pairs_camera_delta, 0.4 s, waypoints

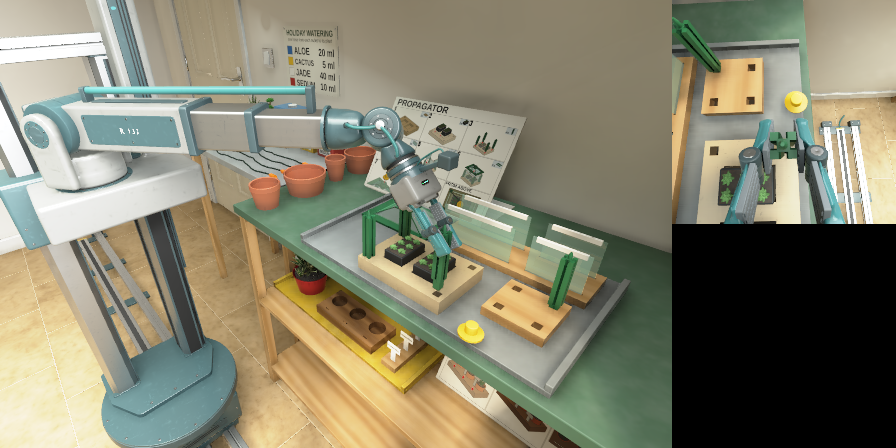R 191 34 659, 47 88 -7, -75 36 -56, 19. Base. Camera 1343, -4 -87 -49

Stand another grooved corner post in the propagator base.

position x=+1 y=+13 z=+8 grip=-19 | base forward=+0 left=+0 turn_left=+0.0
